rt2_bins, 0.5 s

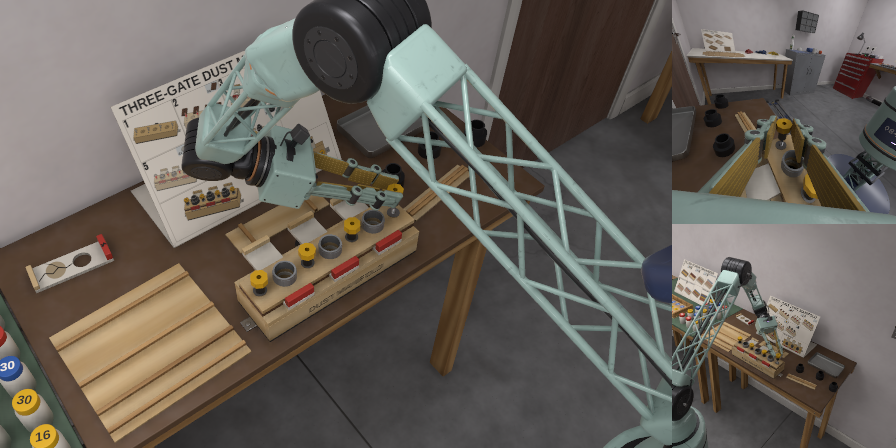R 710 -55 152, -47 -79 -40, -86 51 0, 31. Camera 69 573 1117, 50 -40 -77, -61 -79 1

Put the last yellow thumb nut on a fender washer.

0 127 128 123 126 128 129 224
